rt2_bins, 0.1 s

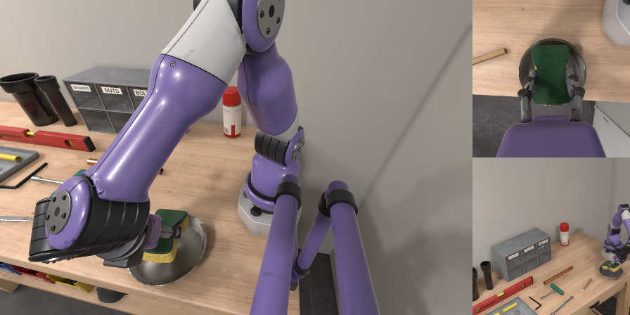R 188 147 85, 5 -50 -86, -100 -9 0, 46. Camera 17 316 418, 15 -76 -63, -98 -20 0

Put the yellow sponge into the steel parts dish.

0 128 128 128 128 128 128 120
